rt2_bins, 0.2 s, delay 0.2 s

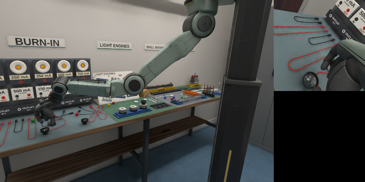R 746 375 850, 2 0 -100, 100 2 2, 27, tips 22 24 129, 22 89 130, 8 52 90, -13 48 79. Base. Camera -24 826 1233, 44 -86 -24, -89 -46 2

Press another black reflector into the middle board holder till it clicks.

0 128 127 128 128 128 128 194 128 128 128 128 128 128 128 128 128 128 128 128 128 128 128
